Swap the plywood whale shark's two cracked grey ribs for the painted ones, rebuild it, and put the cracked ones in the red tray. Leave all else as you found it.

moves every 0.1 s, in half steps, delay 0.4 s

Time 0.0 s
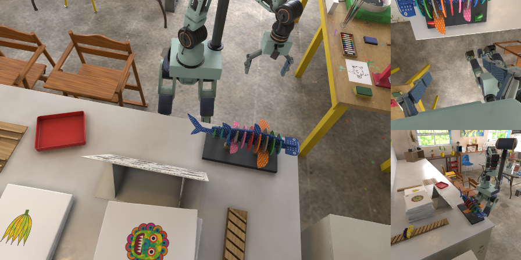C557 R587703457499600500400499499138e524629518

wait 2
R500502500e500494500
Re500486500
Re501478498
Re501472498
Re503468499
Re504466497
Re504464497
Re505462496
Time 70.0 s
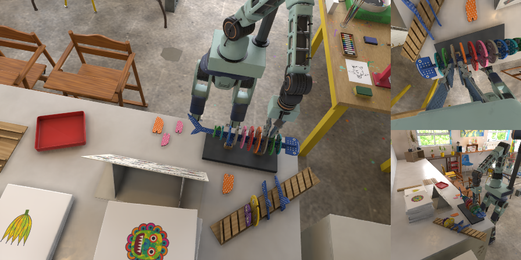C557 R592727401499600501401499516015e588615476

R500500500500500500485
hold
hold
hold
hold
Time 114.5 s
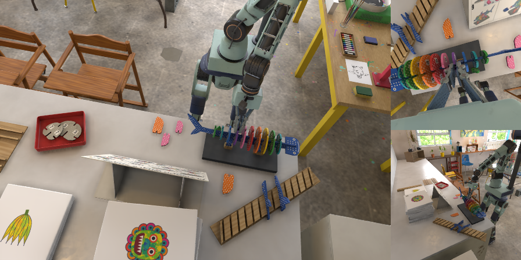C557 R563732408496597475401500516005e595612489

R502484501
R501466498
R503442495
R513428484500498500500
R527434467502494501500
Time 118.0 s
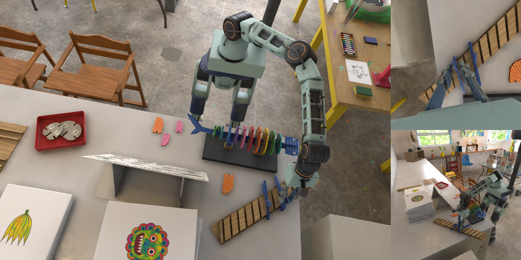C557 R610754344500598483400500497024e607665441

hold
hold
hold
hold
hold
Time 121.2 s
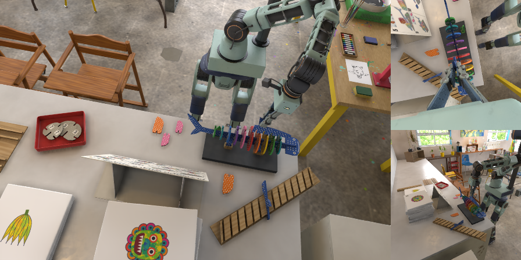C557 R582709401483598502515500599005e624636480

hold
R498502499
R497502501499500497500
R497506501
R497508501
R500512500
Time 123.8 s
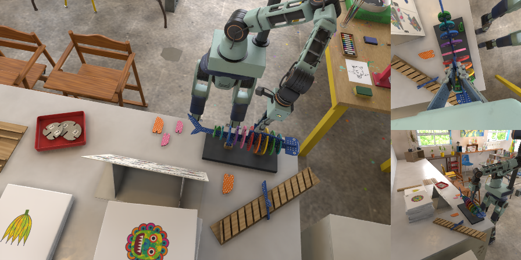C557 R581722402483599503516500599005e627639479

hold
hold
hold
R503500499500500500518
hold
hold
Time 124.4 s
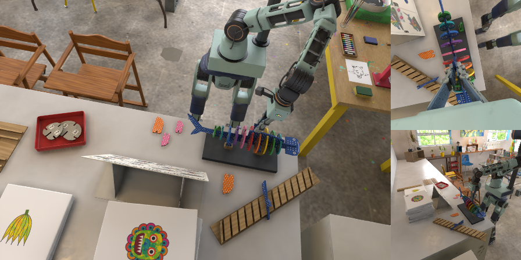C557 R581722402484599503516500599005e627639479

hold
hold
hold
R500494500
R500478500
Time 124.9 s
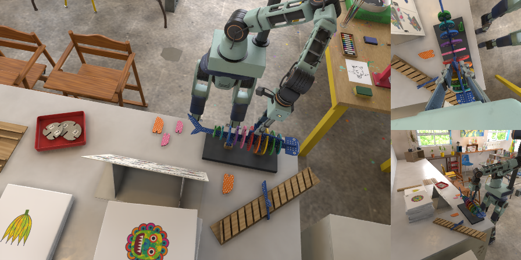C557 R581722402484599503516500599024e627639479

R500458500
R500438500
R501428494500496500500
R503432479500490500500
R508454461502480501500
R514488441502464501500e485506464
R518516430500452500500e488514459
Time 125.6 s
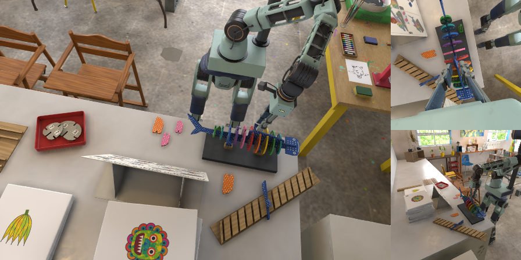C557 R581713402484599503516500599024e625636481

R518534430498446499500
R515542435498442499500
R515546440498440499500
R515550440498440499500
R514552441498440499500
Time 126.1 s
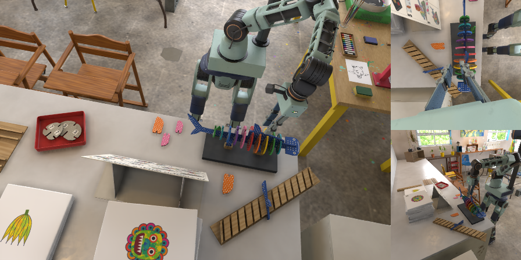C557 R584704390483599499489499599024e620635475

R513554443498440499500e487520465
R515554444497440501500
R517554445498440499500
R514554446498440499500
R512556445498440499500
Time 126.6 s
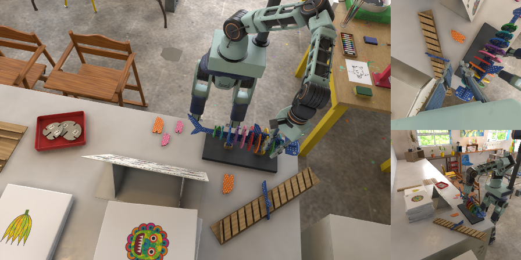C557 R587717373486599491438499578024e614638464

R515558444498440499500
R516558442496446498500
R515560440496456498500e474556447
R514554446498470499500
R510542462498486499500
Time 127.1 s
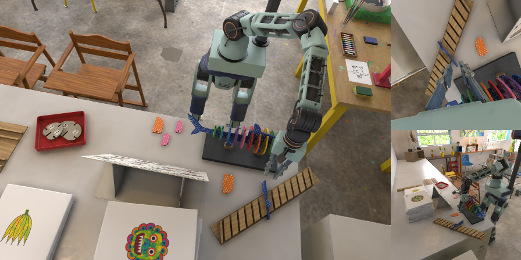C557 R591732358494599485405499532024e608645453

R504522480498496499500
R502508492
hold
hold
hold
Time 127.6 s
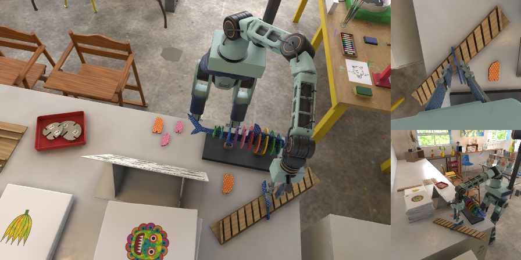C557 R594746343500599484400499498024e601659440

R501512498
R501526498
R501544498
R501552498498500499500
R500544500
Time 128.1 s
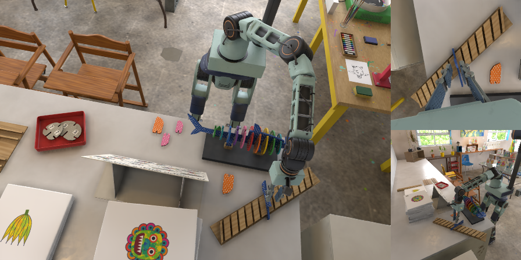C557 R595747342500599483400500497024e600660440

R500528500
R500514500
R500506500
hold
R500500500500500500476
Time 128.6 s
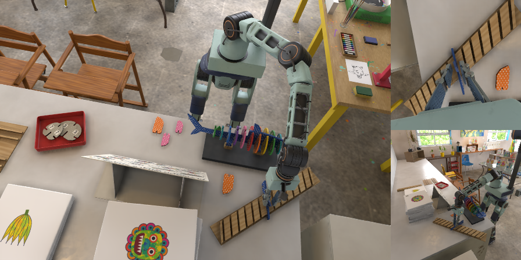C557 R595759342500598482400500497024e601665438

hold
hold
hold
hold
hold
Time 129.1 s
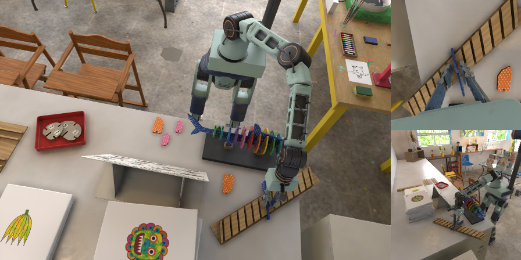C557 R595760342500598482400500497022e601665438

hold
hold
R500488500
R499472502
R489452512500502500500
R476440523500508500500
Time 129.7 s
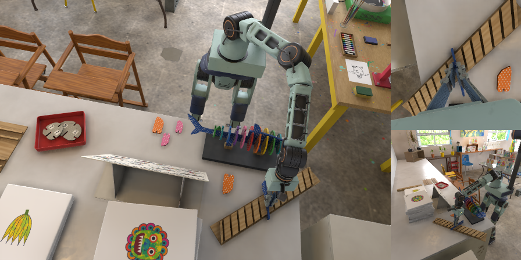C557 R595760342500598482400500497005e601665438

R461432538502524501500e512446532
R451430548502540501500e519444540
R450436550502550501500e517450539
R449444547502554501500e516462534
R450450545502554501500e515472531
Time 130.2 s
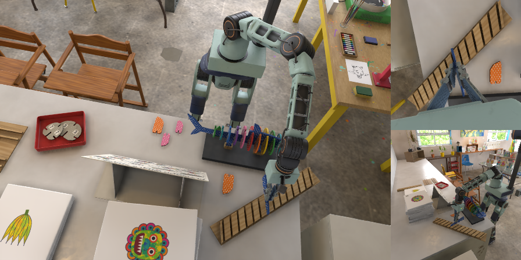C557 R591749345500598482400500502005e601658441

R453450545502554501500e514476528
R453448545502556501500
R454452546502556501500
R451454548502556501500
R451456548502554501500
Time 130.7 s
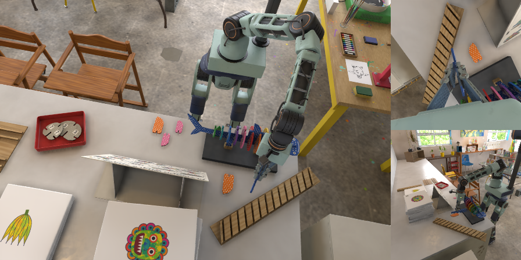C557 R578732359492598484412501548005e606645451

R451460551502554501500e509490516
R453464556502556501500e511492517
R456470563502554501500e512492520
R458478568502554501500e513492521
R464488578502556501500e518492526
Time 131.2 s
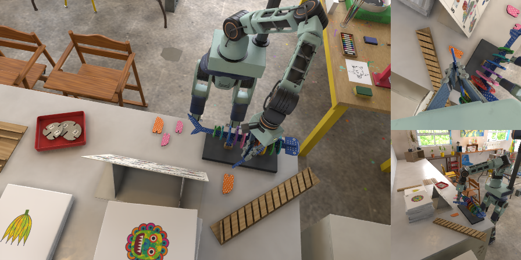C557 R565719372485598490449501586005e608638459

R470496584502552501500e520494529
R476506580502538501500e521494532
R484514575502526501500e519492531
R490514556502514501500e516494525
R496510532e508498514
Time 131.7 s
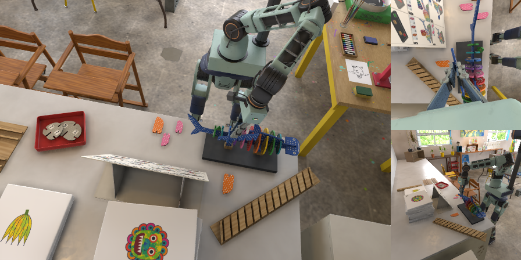C557 R554713392482598499499501600005e612635465

R499506513e503500506
hold
hold
hold
R498502499501500498500
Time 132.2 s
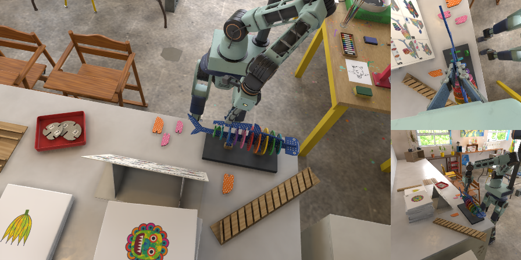C557 R551716407482598503516500599005e616633473

R498506499
R498508499501500498500
R500510500
R500510500
R500512500
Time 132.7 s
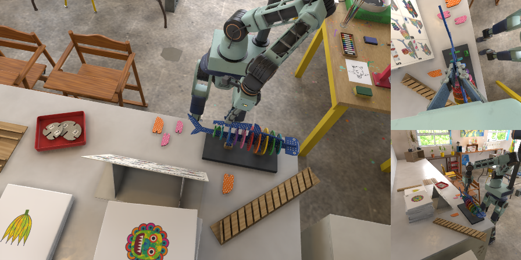C557 R551716407483598503516499599005e616633473

R500512500
R500510500
R500510500
R500512500
R500512500
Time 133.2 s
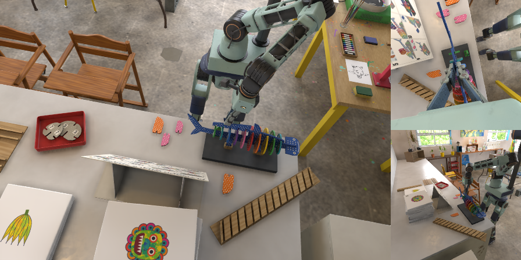C557 R551719407483598504516499599005e616633471

R500510500
R500510500
R500512500
R500512500
R500510500
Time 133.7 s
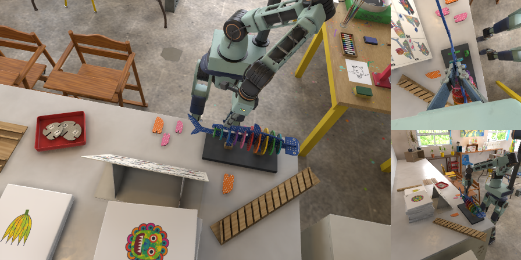C557 R551722407483598504516499599005e616634471

R500510500
R500510500
R500510500
R500510500
hold
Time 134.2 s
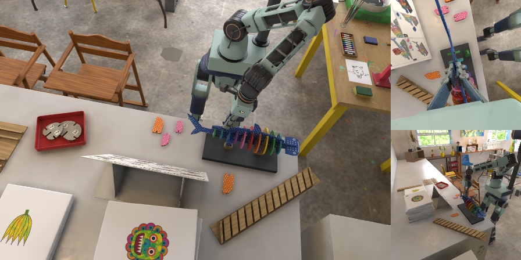C557 R551726407483598504516499599005e616635470

R502500501
hold
R500500500
hold
hold
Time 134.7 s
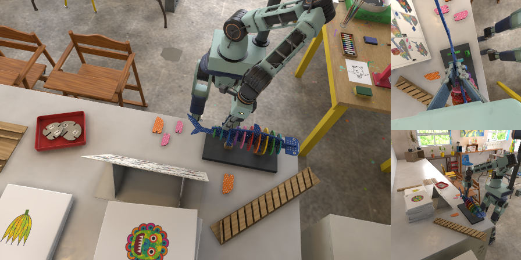C557 R550727407483598504516499599005e617636469

hold
R500500500500500500518
hold
hold
hold
hold
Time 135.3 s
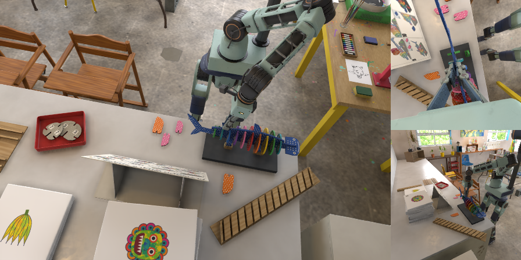C557 R551727407483598504516499599005e616636469

hold
R500494500
R500478500
R503456499
R505430498
R515418494500498500500
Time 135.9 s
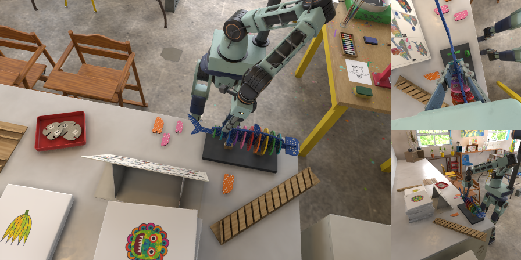C557 R551727407483598504516499599024e616636469

R530424482499496502500
R553446470501492503500e513506509
R578480458500488504500
R595504447499484506500
R602514444498480508500
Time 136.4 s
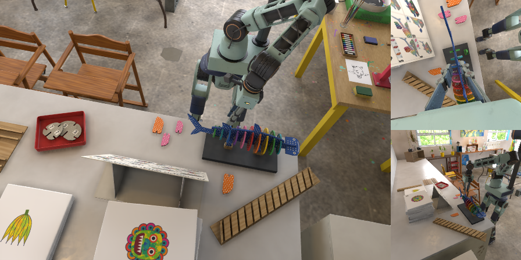C557 R553711406483598503515500599024e615631474

R603518445498478508540
R607522443498476508540e532544488
R607522443498476508540e529548484
R606524444497476505540e521544482
R606524449497478505540
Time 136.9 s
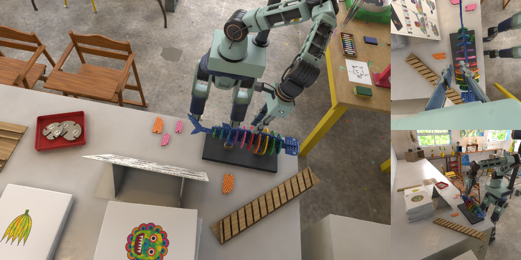C557 R576707392477597499500501600024e621636475

R606530453496478507529
R607536463496476507500
R608542475497476505500
R602552485497476505500e524552493
R596568496496476507500
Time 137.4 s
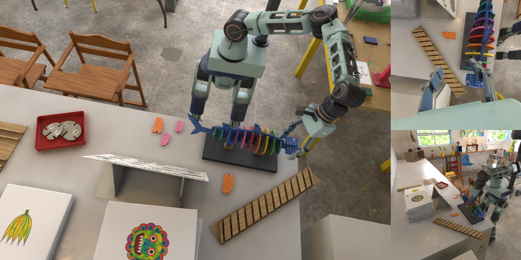C557 R605714377469595492478501598086e628649470

R583586502496478507500
R562600504497480505500
R537604502498484504500
R521598503499490502500
R511578501e511542504
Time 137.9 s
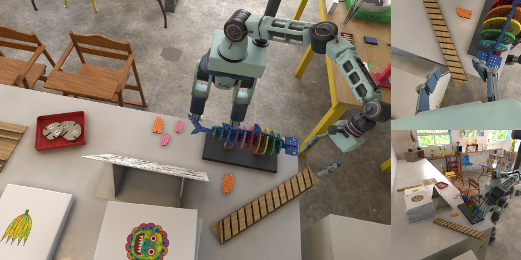C557 R633729372465592483457500590094e634663468

R504554500498498499500e509530505
R500530500e505514503
R500512500e502506501
R500502500
hold
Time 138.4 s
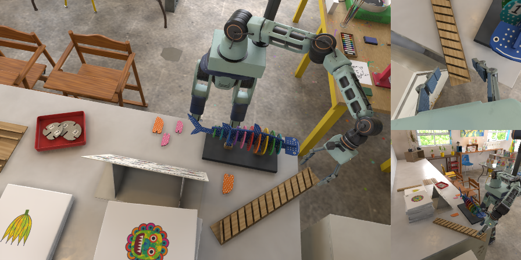C557 R641754372463591479448500586094e639677469

hold
R498508499
R496520498502500501500
R496536500502502501500
R498542499
R500536500
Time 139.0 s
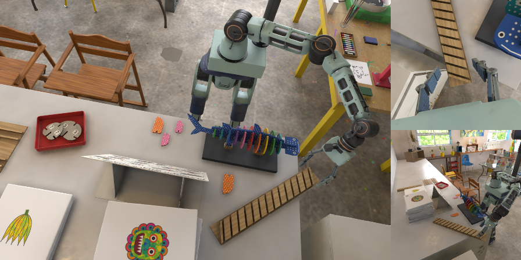C557 R641756372464591478448500585094e640679470

R500524500
R500512500
hold
hold
R500500500500500500462
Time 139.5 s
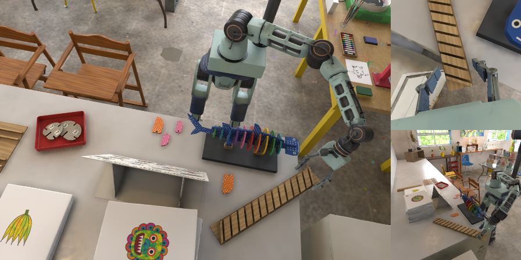C557 R641765372463591479449499586094e639684468

hold
hold
hold
hold
hold
